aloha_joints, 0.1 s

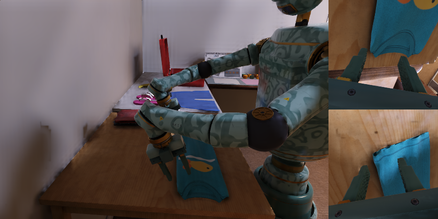R joints 77 15 -82 56 134 -126 -4, 497 -128 63, -46 -1 -89, -89 -1 46, 49. L joints 71 34 -72 70 131 -133 -5, 488 260 72, -42 0 -91, -91 -2 42, 54. Torso joints 299. Base. Camera 511 789 485, 5 -93 -35, -100 -6 2
[1.246, 0.594, -1.252, 1.220, 2.289, -2.325, -0.089, 0.49, 1.345, 0.259, -1.439, 0.984, 2.333, -2.194, -0.077, 0.44, 0.299, 0.000, 0.000, 0.000]

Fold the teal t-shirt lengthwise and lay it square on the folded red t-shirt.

[1.234, 0.699, -1.228, 1.478, 2.204, -2.222, 0.053, 0.52, 1.353, 0.350, -1.423, 1.228, 2.255, -2.120, -0.018, 0.49, 0.299, 0.000, 0.000, 0.000]
